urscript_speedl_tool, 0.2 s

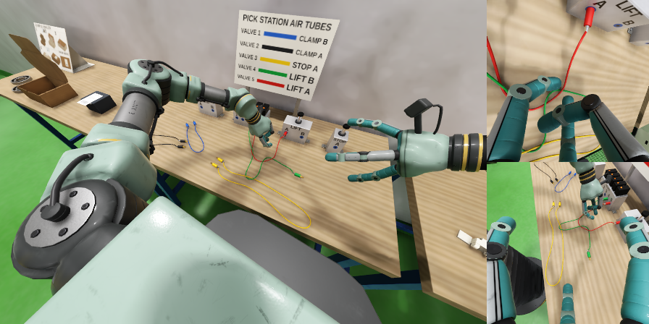R 246 290 253, -63 58 51, 77 40 50, 142, tips 0 -82 147, 71 41 147, -71 41 147. L 120 521 530, 52 85 8, 80 -52 29, 28, tips 0 -28 102, 17 -9 147, -17 -9 146. Base. Head 33 52. Camera 607, 0 79 61, 100 0 0

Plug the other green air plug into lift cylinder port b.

speedl(in_tool([0.000, 0.000, 0.000, 0.00, 0.00, 0.00]), a=5) # right
rq_move(0) # right
set_thumb([0.000, 0.000, 0.000]) # right
set_index([0.000, 0.000, 0.000]) # right
set_middle([0.000, 0.000, 0.000]) # right
speedl(in_tool([-0.135, 0.046, 0.049, 0.05, -0.32, 0.64]), a=5) # left
rq_move(204) # left
set_thumb([0.000, 0.000, 0.000]) # left
set_index([0.000, 0.000, 0.000]) # left
set_middle([0.000, 0.000, 0.000]) # left
set_base([0.000, 0.000, 0.00])
set_head([0.00, 0.00])
